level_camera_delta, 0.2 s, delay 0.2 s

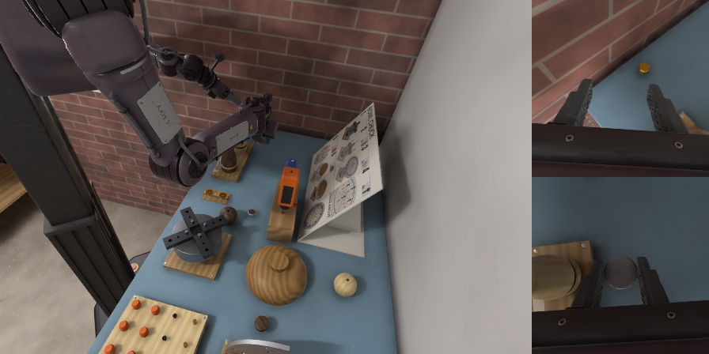R 31 596 854, 14 86 48, 96 0 -27, 34. L -87 522 1017, 63 67 39, 53 -1 -85, 59. Base. Camera 680, 5 67 74, 100 -8 0

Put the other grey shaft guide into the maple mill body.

R476410508500508500494 L417501517500487500500 B500500500
